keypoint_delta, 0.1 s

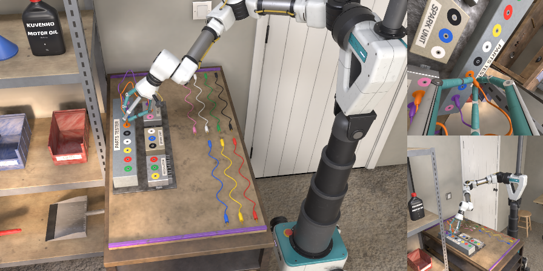R -275 1118 1238, -55 84 -5, -82 -55 -14, 9, tips 0 -12 197, 9 5 198, -9 6 198. Base. Camera 1229, 1 70 72, 100 -2 0

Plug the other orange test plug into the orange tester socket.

R500508499495497500502502501t500505498i478493491m521494491 B500500500
